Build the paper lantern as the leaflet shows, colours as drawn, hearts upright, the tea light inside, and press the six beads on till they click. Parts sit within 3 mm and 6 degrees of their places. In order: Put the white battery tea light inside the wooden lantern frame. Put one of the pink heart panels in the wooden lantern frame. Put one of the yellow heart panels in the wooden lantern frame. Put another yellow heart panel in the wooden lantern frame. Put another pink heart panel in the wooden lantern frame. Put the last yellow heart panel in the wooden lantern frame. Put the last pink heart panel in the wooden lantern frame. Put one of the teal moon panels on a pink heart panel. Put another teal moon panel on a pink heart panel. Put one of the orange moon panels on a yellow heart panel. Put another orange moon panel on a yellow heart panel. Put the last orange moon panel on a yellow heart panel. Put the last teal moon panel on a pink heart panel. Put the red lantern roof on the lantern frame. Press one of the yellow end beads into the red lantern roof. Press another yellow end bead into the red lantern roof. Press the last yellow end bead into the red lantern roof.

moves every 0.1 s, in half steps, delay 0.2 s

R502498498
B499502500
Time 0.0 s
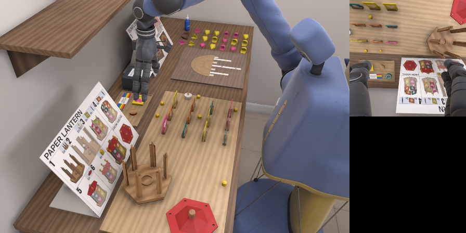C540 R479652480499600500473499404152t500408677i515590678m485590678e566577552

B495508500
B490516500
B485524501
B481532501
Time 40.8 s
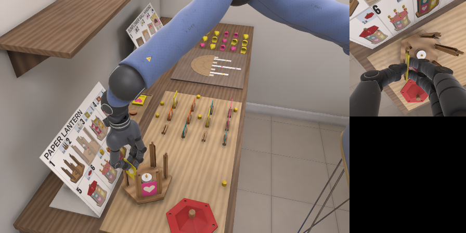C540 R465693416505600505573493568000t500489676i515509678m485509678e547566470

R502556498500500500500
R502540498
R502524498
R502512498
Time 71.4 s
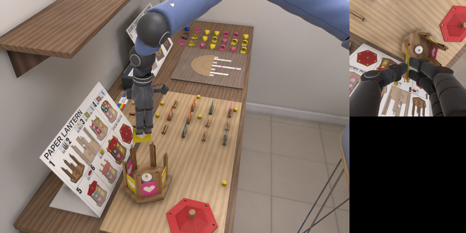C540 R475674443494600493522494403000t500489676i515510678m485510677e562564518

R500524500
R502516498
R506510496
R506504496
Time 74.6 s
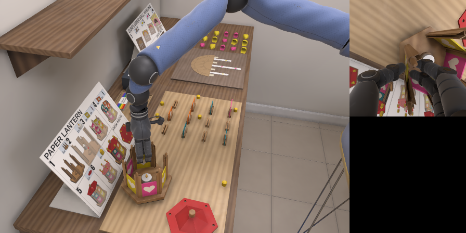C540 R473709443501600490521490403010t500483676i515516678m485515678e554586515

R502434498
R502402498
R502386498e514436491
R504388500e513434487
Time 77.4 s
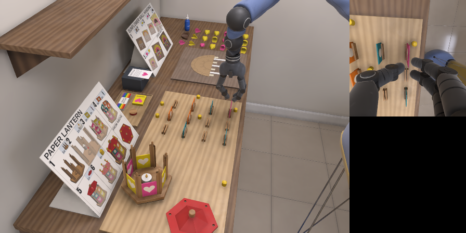C540 R569704531508600497596491473012t500482676i515516678m485516678e645577589

hold
hold
hold
hold
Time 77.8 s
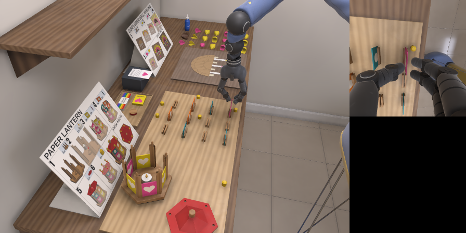C540 R570707531509600497596490474012t500482676i515516678m485516678e644578589

R500510498
R498524500e494526504
R498530500e496542508
R500524498
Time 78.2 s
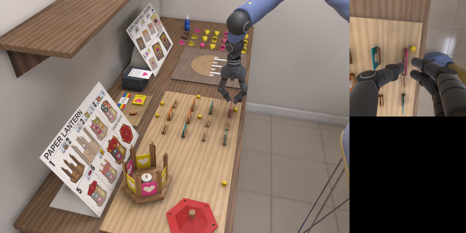C540 R570709532509600497596490474012t500482676i515516678m485516678e643580589

R502512498
hold
hold
hold
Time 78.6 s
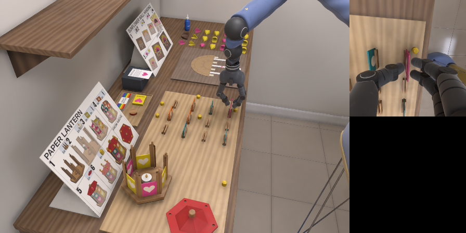C540 R570714532509600497596490474012t500482676i515516678m485516678e643584590

R502498498t500504500i500496500m500496500
Rt500505500i500495500m500495500
Ri500495500
Rt500505500i500495500m500495500
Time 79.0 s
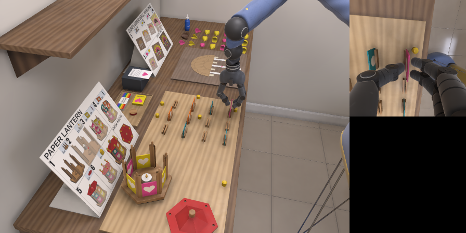C540 R570714532509600497596490474007t500485676i515514678m485514678e643584590

Rt500505500i500495500m500495500
Rt500500501i500495500m500495500
Rt500504498i500497498m500497498
Rt500509495i500493496m500494496
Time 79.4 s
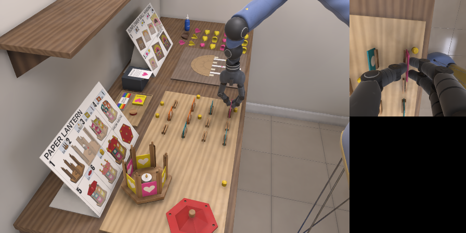C540 R570714532509600497596491474000t500488677i515510679m485510679e643584590

R500494498t500514492i500491495m500492495
R500476498t500513494
R498454492500498502500m500490496
R480438471500492502500
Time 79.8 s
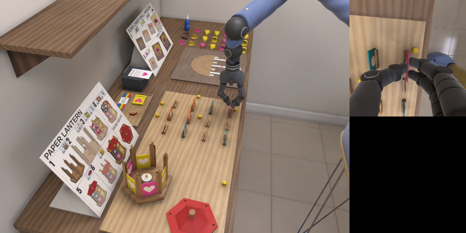C540 R570712532509600497596490474000t500489676i515509678m485510677e643584590

R457434448500484500500
R436442426500476498500e409446457
R423454410500474498500
R420460407500472498500
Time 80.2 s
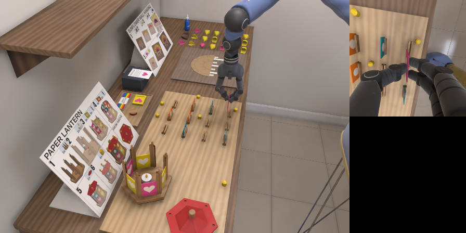C540 R561699522509600498598491485000t500489676i515509678m485509677e633575585

R420460407498470500500e398466440
R420458407496472500500e404464434
R422458406496472500500e410468431
R420458405496470500500e412472427
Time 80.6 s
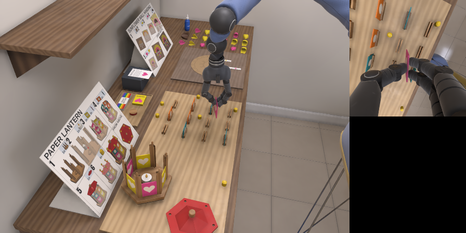C540 R544691502510599499599490506000t500489676i515509678m485509677e610565570

R418458407498472500500e415474425
R418460409498472502500e421474421
R420460407498472502500e425476416
R422460406498472500500e429478414
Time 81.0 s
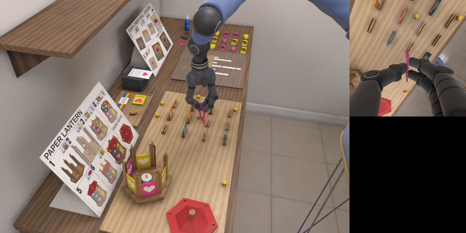C540 R526682482511599500596490528000t500489676i515509678m485509677e591558552

R420460407496472500500e430480408
R418460407496472500500e434480404
R420460407498472500500e440482399
R420460407498472502500e444484395
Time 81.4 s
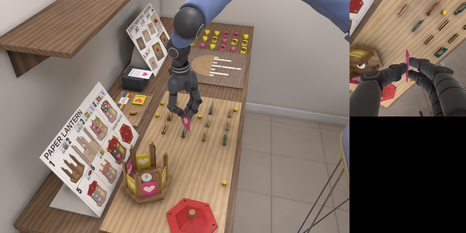C540 R508674461511599500587490547000t500489676i515509678m485509677e575552531

R425466410498472502500e448488397
R435484424498476500500e453500409
R452508441498482500500e462514430
R474528469
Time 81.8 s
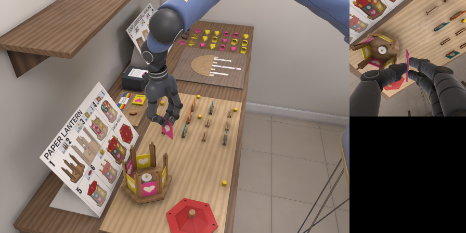C540 R492668443512599501576490564000t500489676i515509678m485509677e564549508

R493534488
R502522498500500502500
hold
hold
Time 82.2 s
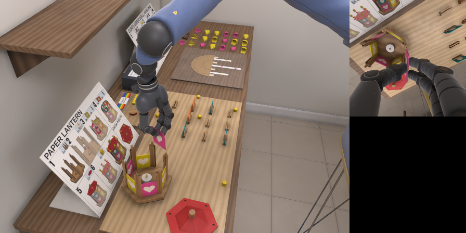C540 R488674439512599501573490567000t500489676i515509678m485509677e561553503

hold
R502498498
R502504500498500502500
R502514500498500504500
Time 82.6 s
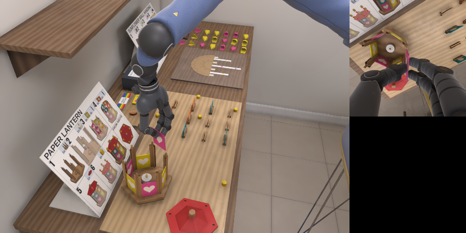C540 R488674438511599501573491567000t500489676i515509678m485509677e561553503

R502520500498500504500
R502520498
R502514498
R500508500
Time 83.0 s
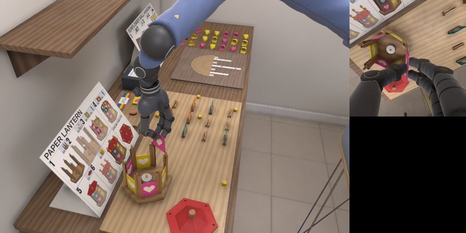C540 R488678439509600500573493568000t500489676i515509678m485509677e560556506

R500506500
R502508498502500504500
R504518494506498506500
R508532492508500506500
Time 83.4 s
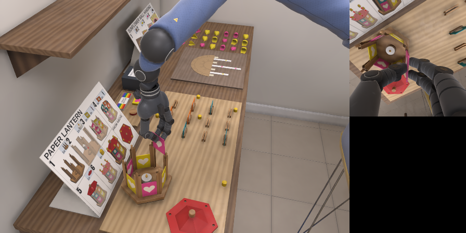C540 R488680439508600501573493568000t500489676i515509678m485509677e560557506

R507550490506500506500
R504564494
R502570498502500502500
R502572498e480546493
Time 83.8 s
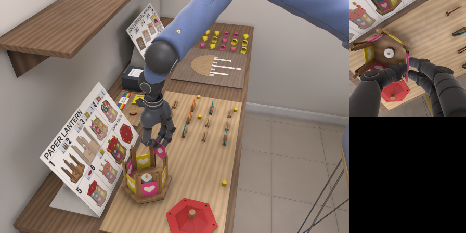C540 R489691438505600505573493568000t500489676i515509678m485509677e557562505

R502564496500500502500e484540495
R502548496
R502532498
R502518498
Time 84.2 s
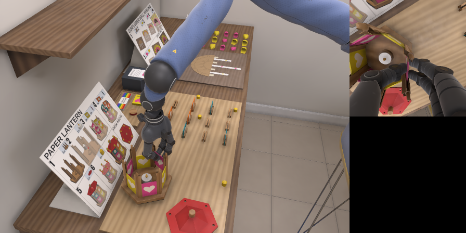C540 R489705438505600505573493567000t500489676i515509678m485509677e554570503

R502508498
hold
hold
hold
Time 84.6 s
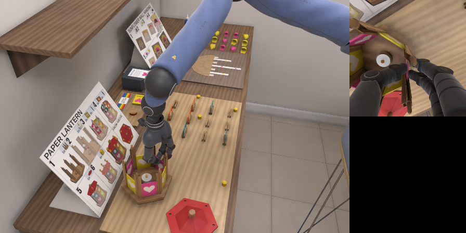C540 R489708438504600505574493567000t500488676i515510678m485510678e553572504

Rt500506497i500495498m500495498
Rt500501500i500499500m500499500
Rt500498500i500502500m500502500
Rt500497500i500503500m500503500
Rt500496500i500504500m500504500
hold
Rt500497500i500503500m500503500
Ri500503500m500502500
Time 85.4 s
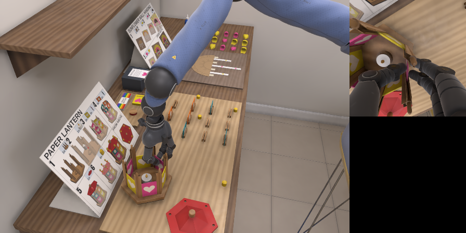C540 R489708438504600505574493567007t500484676i515514678m485514678e553572504

Rm500502500
Rt500499500
R502486498
R502466498
R500436498
R500406496
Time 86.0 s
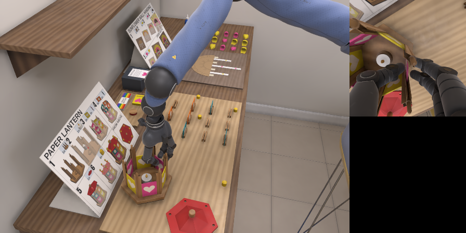C540 R489707438504600505574493567011t500482676i515516678m485516678e554570504

R502392496
R502392498e521438491
R507416512500506498500
R516448531500516498500
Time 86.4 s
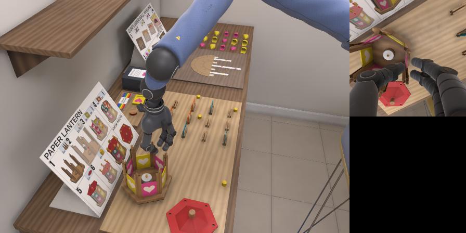C540 R489687438504600505574494567012t500482676i515516678m485516678e559557505

R527492556500528500500
R535526578500538500500
R541546592500546498500
R546554597500550498500e534548594
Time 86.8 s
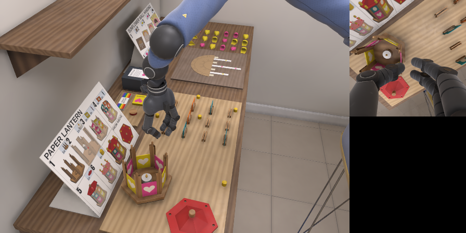C540 R493679447504600504583494555012t500482676i515516678m485516678e565556517

R546556595500550500500e540548594
R546556595500550500500e543550592
R548556597500550498500e547552587
R546554597500548498500e551554585
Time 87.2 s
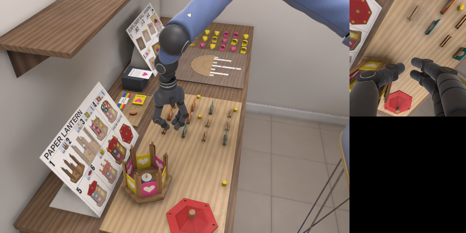C540 R502692469506600501598494521012t500482676i515516678m485516678e574566538

R544556594500546498500e549552575
R539554586502544498500
R530550560502532498500
R516542529500516500500
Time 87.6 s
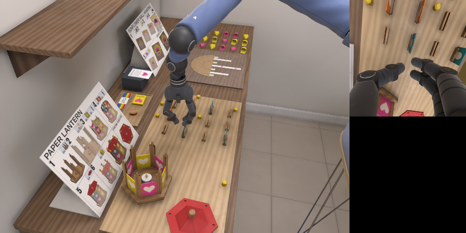C540 R511704490507600498599493485012t500482676i515516678m485516678e585576555

R506528508500506500500
R502512500
hold
hold
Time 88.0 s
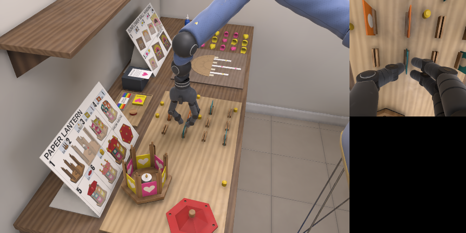C540 R514713497508600497596492474012t500482676i515516678m485516678e587582558

hold
hold
R502512498
R502526496
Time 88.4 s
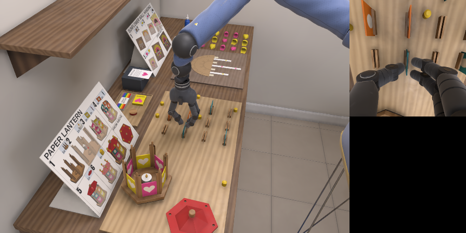C540 R514713497508600498596492474012t500482676i515516678m485516678e587582558

R502530496
R502526496
R502514498
hold
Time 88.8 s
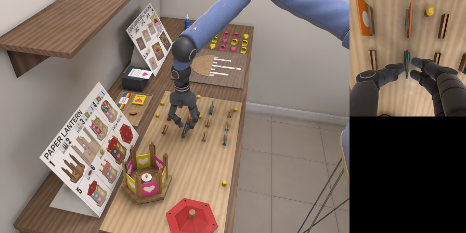C540 R514719497508600498596492474012t500482676i515516678m485516678e585586558

hold
hold
Rt500503500i500496500m500496500
Rt500504500i500495500
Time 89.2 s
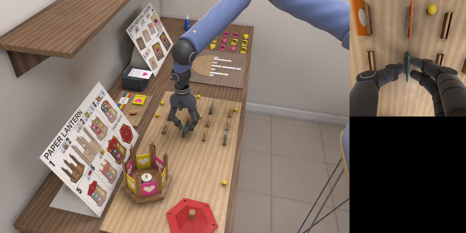C540 R514720497508600498596492474012t500482676i515516678m485516678e585586558

Rt500504500i500495500m500496500
Rt500504500i500495500m500495500
Rt500504500i500495500
Rt500504500i500495500m500495500
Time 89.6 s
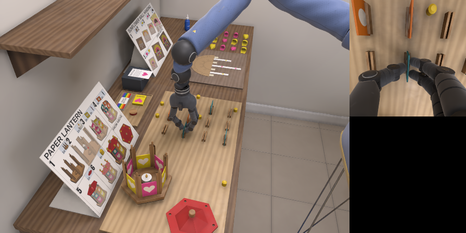C540 R514720497508600498596492474003t500487676i515511678m485512678e585586558

R502494498t500502499i500498499m500499499
R502478498t500507496i500495497m500495497e500486496
R500454496t500512494i500491495m500492496
R497420490502502500500t500513494m500490496
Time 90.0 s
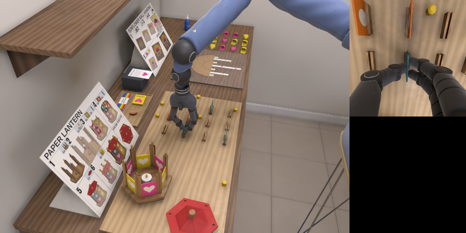C540 R514719497508600498596492474000t500488676i515510678m485510678e586584558

R495398480502506500500i500491496
R486388461500514500500e501448482
R478396439500522500500e486452469
R469414418500528502500e469468458
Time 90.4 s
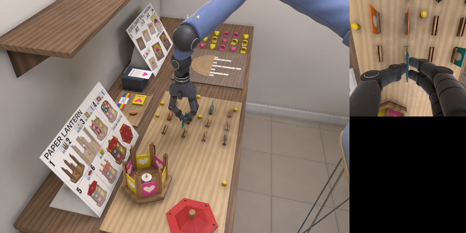C540 R512699493507600497595493469000t500489676i515509678m485510677e588574556

R462432400500534502500e457478448
R462454392500538502500e450468431
R457464386498542502500e449466425
R457464384498542504500e450484429
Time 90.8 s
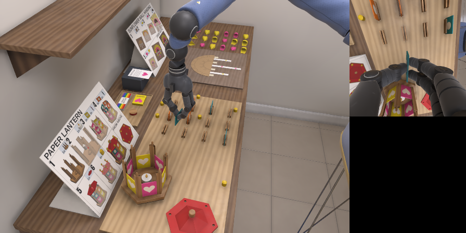C540 R505684473504600496584494447000t500489676i515509678m485510677e580566545

R457464386498540504500e450500435
R459468388496540502500e450506435
R457468386496542504500
R457466386496542504500
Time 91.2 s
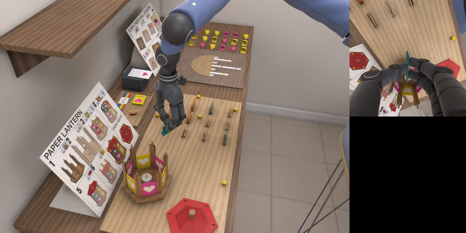C540 R495677448501600494564495423000t500489676i515509678m485510677e569563529

R459468386496540502500e459492416
R462476392496538502500e467476412
R464486398496536504500e465494420
R469510420496528504500e467522444
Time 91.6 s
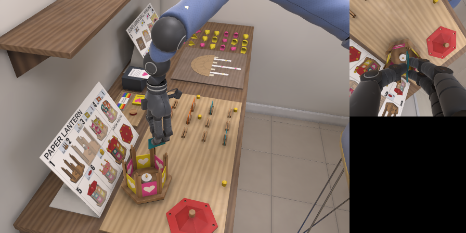C540 R486671424497600492538493408000t500489676i515509678m485510677e560560510

R479536445496520502500
R490544473
R499536490498504502500
R504520498
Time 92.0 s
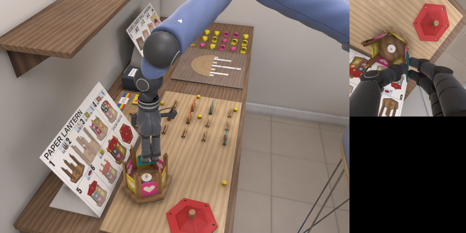C540 R481677411495599491523492403000t500489676i515509678m485510677e554566501

hold
hold
hold
R500512498
